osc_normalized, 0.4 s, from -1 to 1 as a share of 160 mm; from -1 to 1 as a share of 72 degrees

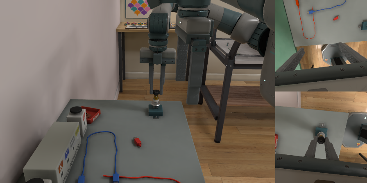R 527 -113 96, 0 0 -100, -99 12 0, 26. L 495 223 254, 0 0 -100, 0 -100 0, 128. Camera 631 774 483, -3 -91 -40, -100 3 1

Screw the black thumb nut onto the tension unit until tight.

[0.003, 0.002, 0.005, 0.000, 0.002, -0.663, 0.74, 0.000, -0.001, 0.000, 0.000, 0.000, 0.000, -1.00]
